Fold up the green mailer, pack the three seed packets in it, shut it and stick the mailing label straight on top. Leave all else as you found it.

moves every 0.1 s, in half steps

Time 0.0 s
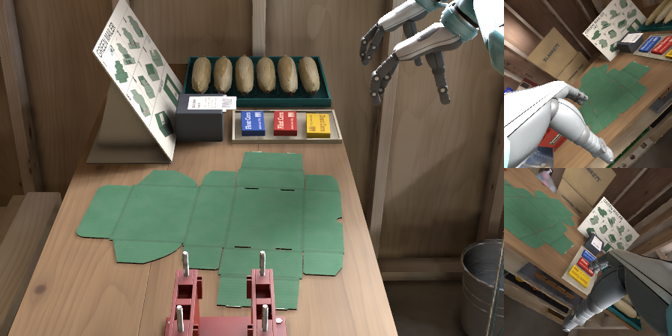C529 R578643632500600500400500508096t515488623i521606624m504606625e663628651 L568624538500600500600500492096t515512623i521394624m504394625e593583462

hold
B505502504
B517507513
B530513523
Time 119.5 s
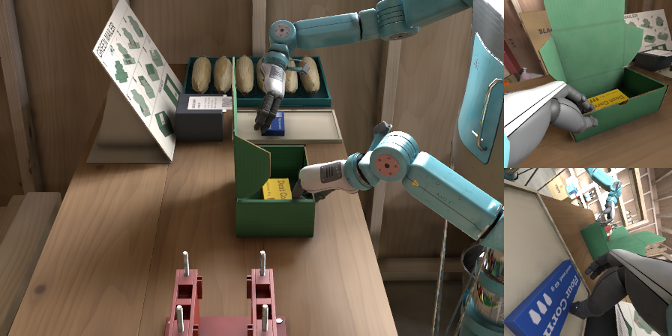C529 R505684640460589480508481402063t515508624i521586625m504586625e587631671 L528678542491584554600507506000t516459624i524447625m504447625e618664485

R503472500498504499500t500499500i500501500m500501500
R509478505498516496500
R517484508497528490500i500501500m500501500 Lt503476490i496515493
R521490509496534489500t500499500
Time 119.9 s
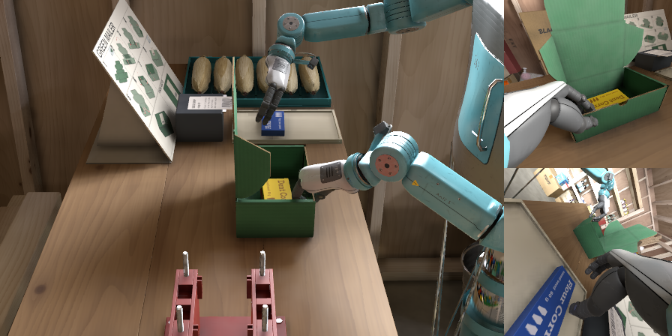C529 R507680640461591483497480402064t515507624i521587625m504586625e592629676 L528678542491584554600507506000t516459624i525447625m504447625e618664485

R521492509496536489500i500501500m500501500
R518494509496536489500t500499500
R515496509496536489500t500499500i500501500m500501500
R510498510494536488500t500499500m500501500 Lt501475489i493515492
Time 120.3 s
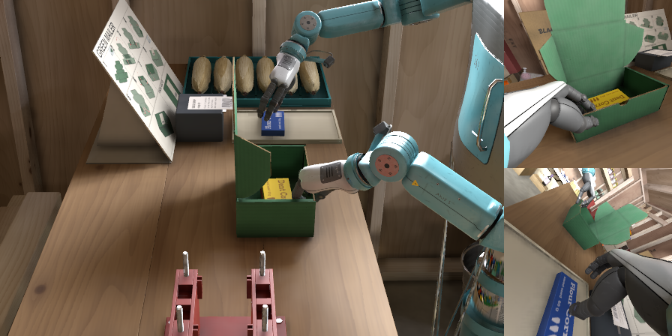C529 R511679643466594491466479408066t515506624i521587625m504587625e601625682 L528678542491584554600507506000t517460625i526448625m504447625e618664485

R505500509495536486500t500499500i500501500m500501500
R502500507497538488500t500499500
R501500506497538488500
R499500507496536489500
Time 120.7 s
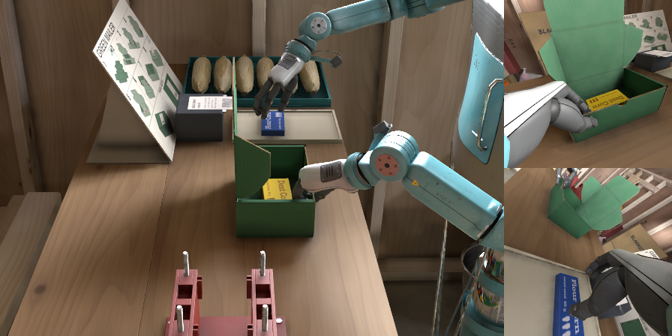C529 R512679645473596497440481422067t515506624i521588625m504588625e604622685 L528678542491584554600507505000t515459624i517447624m504447625e618664485

R499500507496536489500t500499500i500501500m500501500
R499500507497538488500
R498500506497538488500
R498500506496538489500
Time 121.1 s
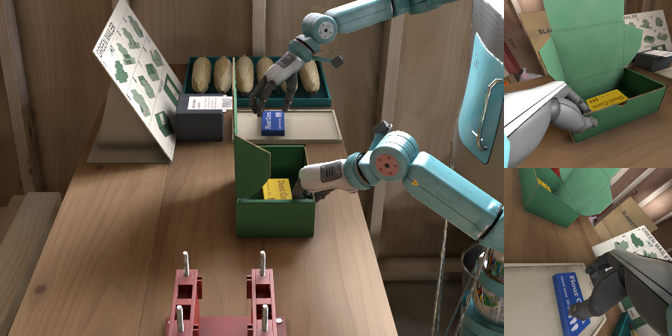C529 R512679647481598501420485442069t515505624i521589625m504589625e604619687 L528678542491584554600507505000t515459624i517447624m504447625e618664485

R499502504494538488500t500499500e496498499
R498502506494538488500
R498502506496538489500
R498504506497538488500
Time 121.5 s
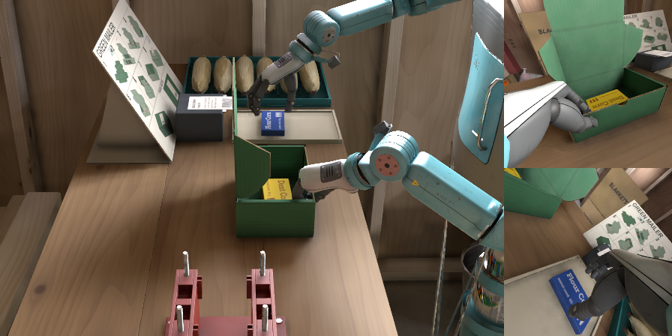C529 R512680648489599501408490463069t515504624i521589625m504589625e604620686 L528678542491584554600507505000t515459624i517447624m504447625e618664485

R499504504497536488500i500501500m500501500
R498502503496536489500
R499504504497534490500
R498504503499526492500
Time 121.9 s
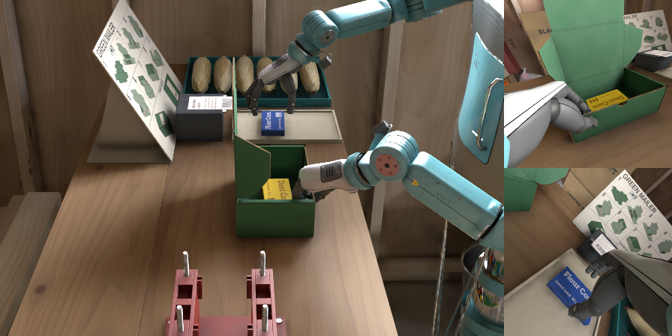C529 R512681649498600500400498491070t515504624i521590625m504590625e602624684 L528678542491584554600507505000t515459624i517447624m504447625e618664485

R499502502499516494500
R500502500500508497500 Lt502475489
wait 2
R500500500
R500502500
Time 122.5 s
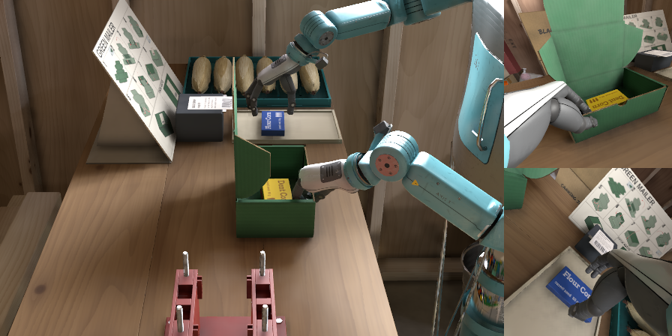C529 R512681649500600500400500497070t515504624i521590625m504590625e601625683 L528678542491584554600507505000t515459624i517447624m504447625e618664485

R502508501500506500500t500505500i500497500m500498500
R504516501500512500500t500502500i500498500
R504522498500512500500t500503500i500498500
R501528498t500507500i500495500m500497500 Lt501475489i503516493
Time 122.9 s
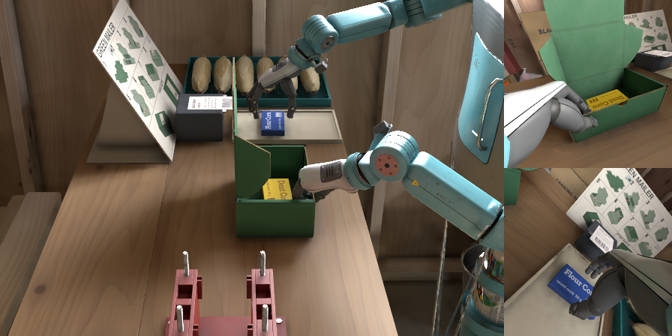C529 R513684649500600500400500503066t515507624i521588625m504588625e602627682 L528678542491584554600507505000t515459624i517447624m504447625e618664485

R501526498t500501500i500499500m500499500
R500520500t500505500i500497500m500498500
R500510500t500498500i500501500
hold
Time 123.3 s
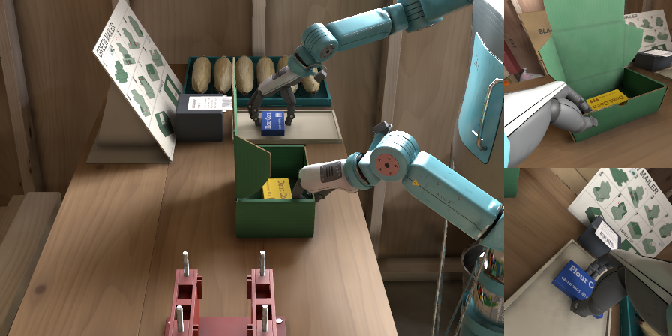C529 R513688649500600500400500504059t515511625i521585625m504586625e602629681 L528678542491584554600507505000t515459624i519447625m504447625e618664484

R500500500t500497500i500501500
Rt500501500i500499500
R500502500t500506500i500496500m500498500
Rt500501500i500499500m500499500
Rt500506500i500496500m500497500
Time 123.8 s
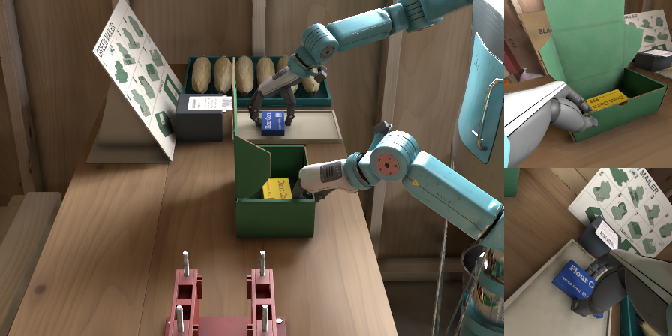C529 R513688649500600500400500503054t515513625i521582625m504583625e602629681 L528678542491584554600507505000t515459624i519447625m504447625e618664485

Rt500501500i500497500
Rt500501500i500498500m500499500
Rt500505499i500496500m500499500 Lt500475489i501515493
Rt500511499i500493500m500497500
Rt501513498i500492499m500496499
Rt501514498i500491499 Lt499475489i497512495
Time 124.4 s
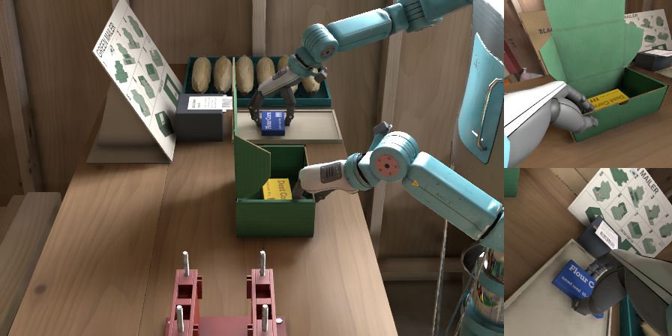C529 R513688649500600500400500503051t515515624i521581625m504582625e602629681 L528678542491584554600507506000t516459624i522447625m504447625e618664484

R500502500t501516498i499489499m500494499
hold
Li498514494
Rt501515498i500489499
hold
R500496500 Li500515493
R500476500t501514498i500490499
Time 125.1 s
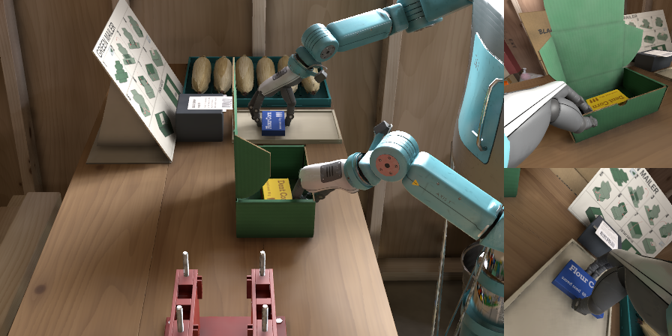C529 R513688649500600500400500503051t515515624i521581625m504582625e602629681 L528678542491584554600507505000t515459624i519447625m504447625e618664485

R499452494
R502432471t501513498i500491499m500495500 Li501516493
R503424444500498500500
R504432420500496500500
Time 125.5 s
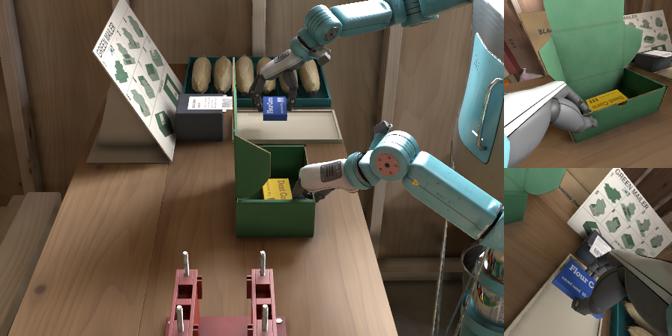C529 R514674641500600500400500503051t515515624i521581625m504582625e600626681 L528678542491584554600507505000t514459624i517447625m504447625e618664485

R505446405500496500500 Li503517492
R508466395500496500500
R509482391500496500500
R508494388500496500500
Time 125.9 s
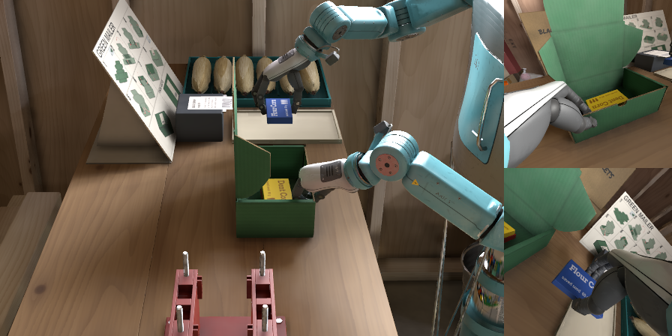C529 R515667619500600500400500500051t515515624i521581625m504581625e591632673 L528678542491584554600507505000t514459624i517447625m504447625e618664485

R508498388500496500500t501512499i499492499m500496499e450530434
R504498387498496499500e449526428
R500498389498496499500e450524421
R496500388500494500500e452520415
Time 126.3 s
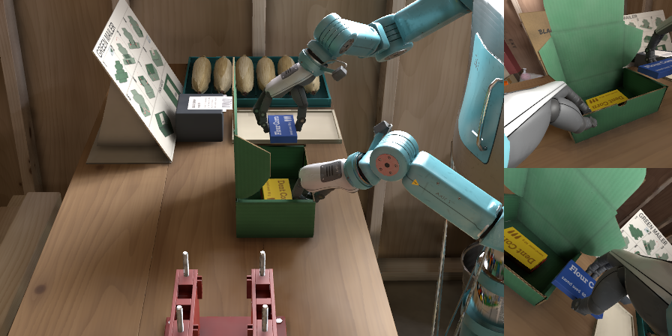C529 R516667595500600500400500497051t515514624i521580625m504581625e580638657 L528678542491584554600507505000t514459624i517447625m504447625e618664485

R493500388e454514412
R493500388500496500500e458508407
R490502389e464504406
R489510390e472502405
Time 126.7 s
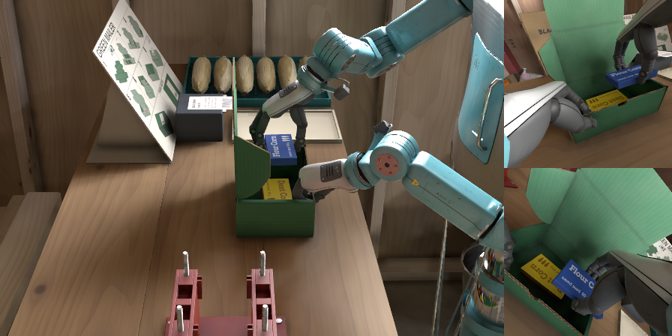C529 R514668571501600500400501495051t515514624i521580625m504581625e571640638 L528678542491584554600507505000t514459624i517447625m504447625e618664485

R488524397e483502411
R491544430e498508440
R494558465e509514472
R497554490
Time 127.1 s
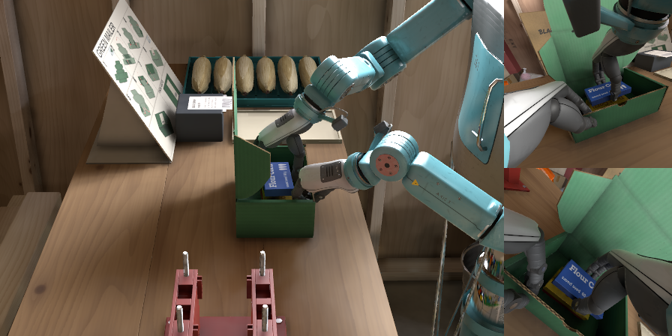C529 R512677558501600500400501495051t515514624i521580625m504581625e569642624 L528678542491584554600507506000t514459624i517447625m504447625e618664485

R500540497
R500520500
hold
Lt500475489m500509495
R499500502
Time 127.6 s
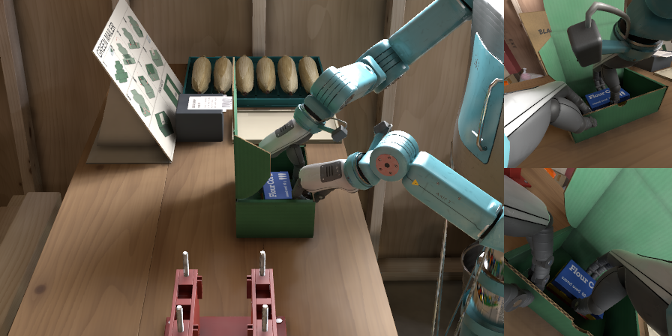C529 R512681558500600500400500495051t515514624i521580625m504581625e571643624 L528678542491584554600507505000t514459624i517447625m504447625e618664485

Rt501510499i500494500m500497500
Rt500503500i500498500m500499500 Lm501508496
Rt500499500i500501500m500501500
Rt500499500i500501500m500501500
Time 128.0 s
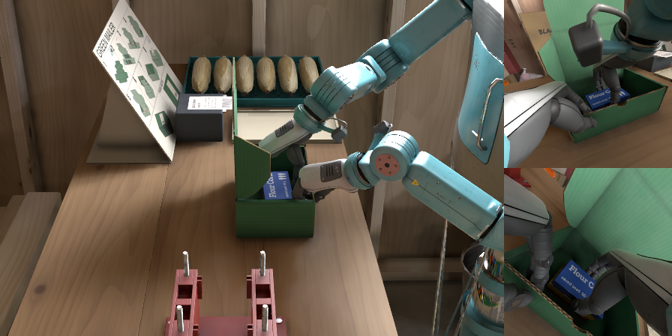C529 R512681558500600500400500495054t515513625i521582625m504582625e571643624 L528677542491584554600507505000t513459624i517447625m503447625e618664485

R500498500t500498500i500502500m500502500
Ri500502500m500502500
Rt500497500i500503500m500503500
R500496500t500496500
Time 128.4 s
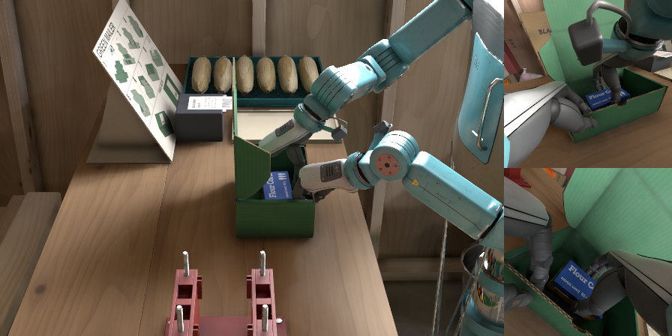C529 R512681558500600500400500495058t515511625i521584625m504584625e571643624 L528677542491584554600507505000t513459624i517447625m503447625e618664485

R500486500
R502460504t500497500i500502500m500501500
R503434512502498501500t500499500i500501500
R500430533505488504500
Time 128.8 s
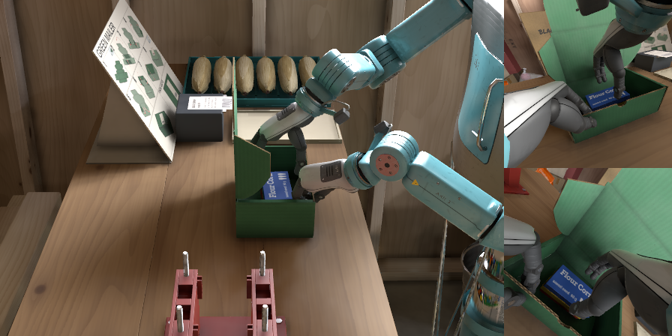C529 R512670560499600500400499493063t515508625i521586626m504586625e569641625 L528677542491584554600507505000t513459624i517447625m503447625e618664485

R497442553508478509500t500501500i500499500m500499500 L500506497t499475489
R496462558510470513500t500503500i500498500
R496476550512466514500t500501500e502478570
R495484542512466514500t500503500i500498500m501498500
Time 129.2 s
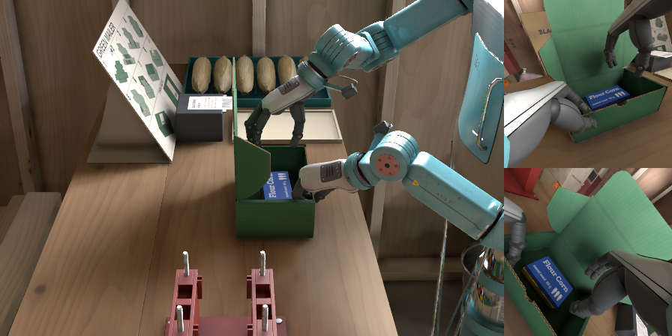C529 R511663572488599507405491471061t515509625i521584626m504585625e569637639 L528678542491583554600508505000t513459624i517447625m503447625e618664484

R495490536512466514500t500501500i500499500
R494492534512466514500t500503500i500498500
R496494532512466514500t500499500i500499500
R496496532512466514500t500499500
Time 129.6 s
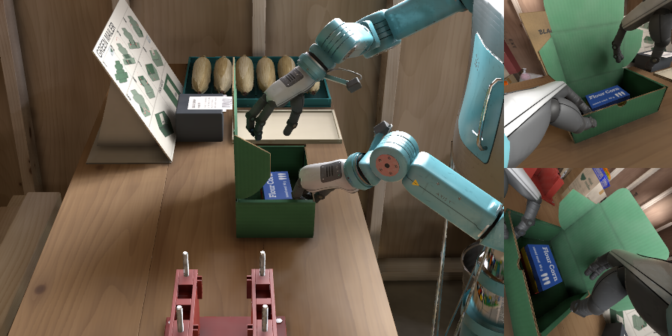C529 R510661579476596511417485447058t515511625i521583626m505584625e571634651 L528678542491583554600508505000t513459624i517447625m503447625e618664484

R495496529510464513500t500499500
R494496528510464513500
R494496528510466513500
R494498528510466513500t500501500
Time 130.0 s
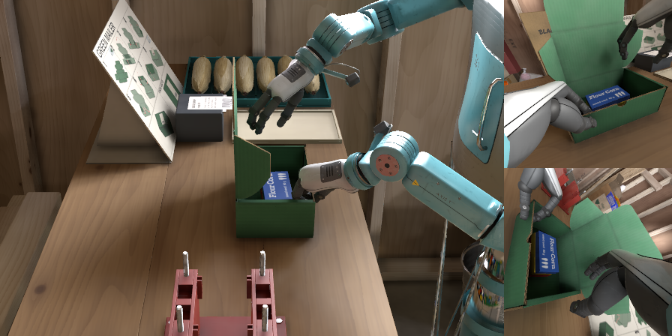C529 R508660585463592511435483426058t515510625i521583626m505584625e575629661 L528678542491583554600508505000t513459624i517447625m503447625e618664484

R494498528510466513500t500500499
R492496527511464511500t500504500i500497500m500498500
R492496524511464511500t500501500i500499500
R492496524509464512500
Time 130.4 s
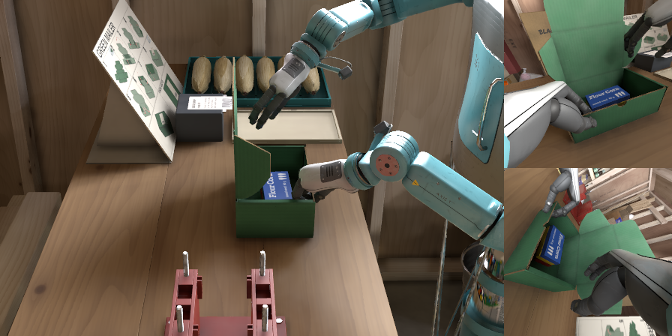C529 R507659591452588507459484410055t515512624i521581626m505582625e577623669 L528678542491583554600508505000t513459624i517447625m503447625e618664484

R492496524509464512500
R490494523510464510500
R490494520510464510500t500501500 L500508497
R487494520510464510500i500499500
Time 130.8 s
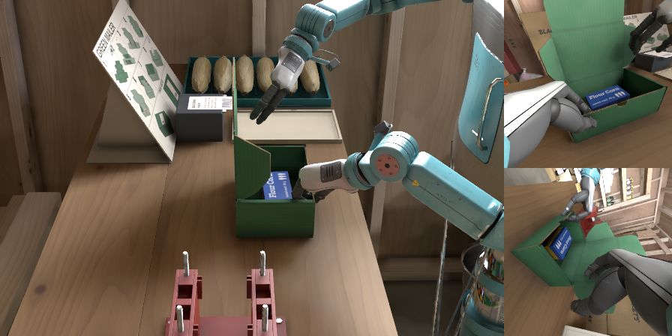C529 R504657595445583499485489402055t515512624i521582626m505582625e579616674 L528678542491583554600508505000t513459624i517447625m503447625e618664484

R485492519509462507500t499500500i501500500
R485488516509462507500t500504500i500497500m500498500
R483486512508462506500t500501500i500499500m500499500
R481482508508462503500t500499500
